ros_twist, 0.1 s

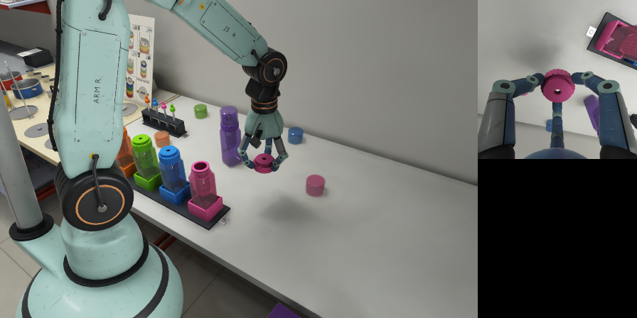R 341 -140 158, 1 0 -100, 18 98 0, 50, tips 0 -32 146, 29 16 146, -29 17 146. Base. Camera -244 -508 671, 64 49 -59, 58 -81 -5

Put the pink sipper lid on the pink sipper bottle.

twist: {linear: {x: -0.131, y: 0.149, z: 0.123}, angular: {x: -0.03, y: -0.01, z: 1.63}}
gripper: {position: 0.035}
thumb: {thumb_x: 0.000, thumb_y: 0.000, thumb_z: 0.000}
index: {index_x: 0.000, index_y: 0.000, index_z: 0.000}
middle: {middle_x: 0.000, middle_y: 0.000, middle_z: 0.000}
cmd_vel: {linear: {x: 0.000, y: 0.000}, angular: {z: 0.00}}
